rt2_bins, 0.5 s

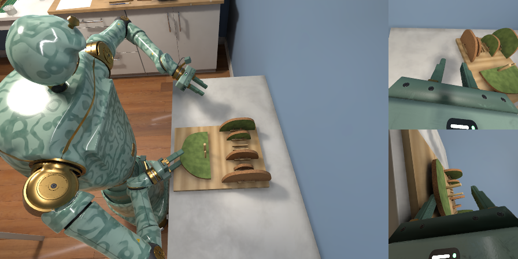R 354 -35 77, 82 56 -5, 6 0 100, 82. L 468 269 154, 80 -35 -50, -40 -92 0, 36. Base. Camera 430 -378 855, -2 52 -85, 100 -4 -4

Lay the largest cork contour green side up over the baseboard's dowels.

0 111 116 127 129 129 128 64 128 127 128 128 128 128 171 128 128 128
